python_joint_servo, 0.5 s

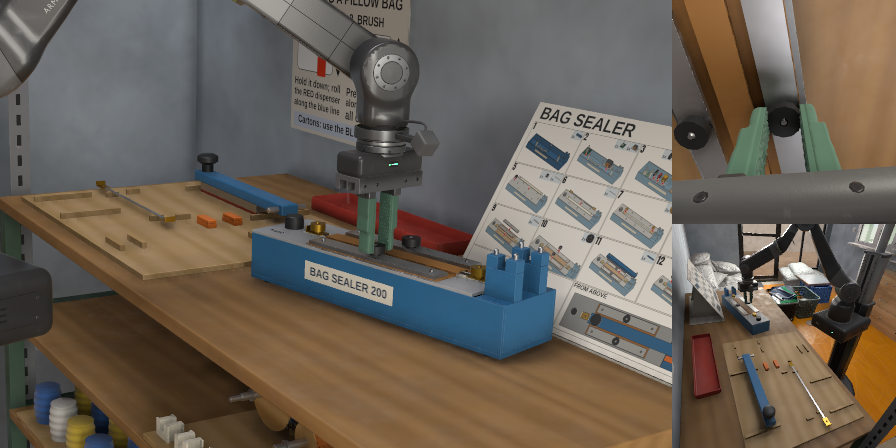R joints 37 50 73 0 57 -119, 477 -397 99, 0 0 -100, -99 13 0, 23. Torso joints 523. Base. Camera -607 -1275 461, 73 64 -24, 67 -75 4
arm.servo_j([0.645, 0.864, 1.279, -0.005, 0.998, -2.084])
arm.gripper.move(0.023)
torso.move(0.523)
base.move(0.000, 0.000, 0.000)

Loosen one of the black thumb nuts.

arm.servo_j([0.643, 0.862, 1.282, -0.005, 0.995, -2.884])
arm.gripper.move(0.000)
